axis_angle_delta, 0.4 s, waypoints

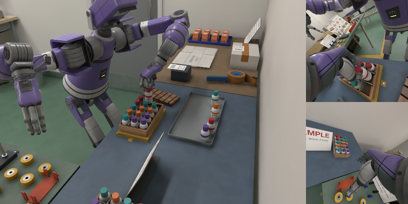R 330 -540 273, 0 0 -100, 86 -50 0, 96, tips 15 -12 123, 21 106 124, 4 106 125, -13 107 122. L 361 4 153, 1 0 -100, 50 87 0, 16, tips 16 -30 124, 24 -62 125, 6 -61 125, -10 -43 56. Base. Camera 1018 -839 741, -51 68 -53, 81 59 -2

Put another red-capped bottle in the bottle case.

right position: 0.1 0.0 0.0; rotation: 0.78 -0.19 0.60 0.5
left position: 0.1 0.2 -2.5; rotation: -0.80 -0.59 -0.12 0.3; gripper: 0.2; thumb: 0.0 -1.0 -0.3; index: -0.1 0.5 -0.2; middle: 0.0 0.6 -0.2; ring: 0.0 0.1 0.0
base: 0.0 0.0 0.0
